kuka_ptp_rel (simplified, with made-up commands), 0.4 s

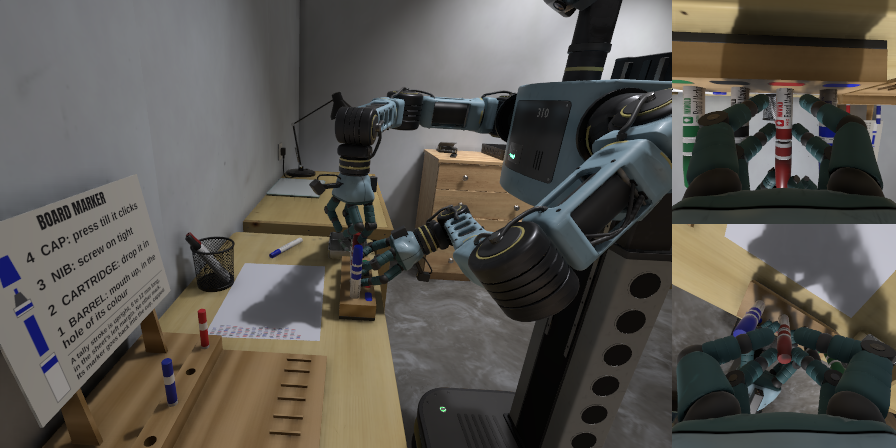R joints 92 2 -96 74 -87 85 -50, 471 59 149, 0 -1 -100, 53 -85 1, 16, tips 19 -16 109, 19 16 109, -19 15 130, -19 -14 129. L joints 53 28 -101 121 -12 -96 10, 441 48 70, 87 3 -50, -3 100 -1, 30, tips 19 23 131, 19 -23 131, -19 -15 130, -19 15 130. Torso joints 641. Base. Camera 490 722 415, 1 -94 -34, -100 -3 4

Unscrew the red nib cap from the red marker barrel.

R: PTP_REL {A1 -0.11, A2 0.46, A3 0.34, A4 4.24, A5 -1.39, A6 -0.12, A7 -43.96}
R: GRIP(16.1)
L: GRIP(30.1)
